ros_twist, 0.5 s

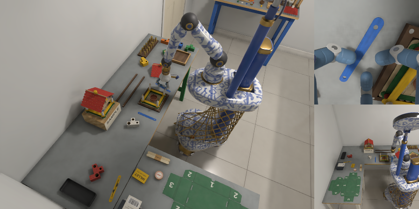R 396 37 32, -1 1 -100, 46 89 0, 30, tips 0 -24 131, 19 11 131, -20 11 131. Base. Camera 296 1075 1183, 9 -59 -80, -98 -18 3

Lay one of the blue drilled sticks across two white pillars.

twist: {linear: {x: 0.021, y: -0.012, z: -0.063}, angular: {x: 0.00, y: 0.00, z: 0.00}}
gripper: {position: 0.036}
thumb: {thumb_x: 0.000, thumb_y: 0.000, thumb_z: 0.000}
index: {index_x: 0.000, index_y: 0.000, index_z: 0.000}
middle: {middle_x: 0.000, middle_y: 0.000, middle_z: 0.000}
cmd_vel: {linear: {x: 0.000, y: 0.000}, angular: {z: 0.000}}
